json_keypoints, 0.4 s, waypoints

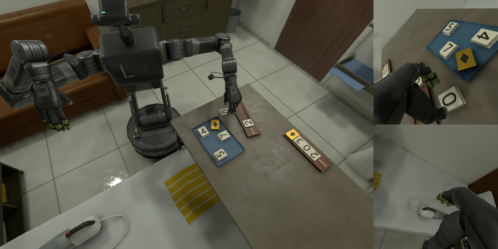R 436 -253 309, 0 0 -100, 100 0 0, 96, tips 15 -12 123, 21 106 124, 4 106 125, -13 107 122, -28 104 102. L 370 452 54, 3 1 -100, -100 -3 -3, 48, tips 15 -15 124, 24 -78 125, 7 -78 125, -10 -41 66, -21 -39 59. Base. Camera 918 94 849, -52 12 -84, 23 97 -1
{"right": {"points": [436.2, -253.1, 428.6, 377.8, -253.1, 308.7, 493.8, -253.1, 308.4], "thumb": [15.0, -12.0, 123.1], "index": [21.1, 105.6, 124.2], "middle": [4.0, 106.3, 125.3], "ring": [-12.5, 106.7, 121.6], "little": [-28.1, 104.4, 102.2]}, "left": {"points": [366.8, 451.3, 174.2, 336.0, 450.8, 53.4, 404.2, 453.1, 55.2], "thumb": [14.5, -14.9, 124.5], "index": [23.8, -78.4, 125.4], "middle": [6.8, -78.0, 125.0], "ring": [-10.1, -40.6, 65.7], "little": [-21.4, -38.9, 59.2]}, "base": [0.0, 0.0, 0.000]}

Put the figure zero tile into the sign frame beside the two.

{"right": {"points": [436.7, -252.6, 428.5, 378.5, -252.5, 308.6, 494.5, -252.5, 308.4], "thumb": [14.9, -12.0, 123.1]}, "left": {"points": [361.4, 445.4, 170.2, 328.8, 444.4, 49.8, 397.0, 446.8, 50.6], "thumb": [14.6, -14.9, 124.5], "index": [23.8, -77.7, 125.5], "middle": [6.7, -78.2, 125.0], "ring": [-10.2, -40.6, 65.1], "little": [-21.2, -38.9, 59.3]}, "base": [-0.2, 0.2, 0.000]}
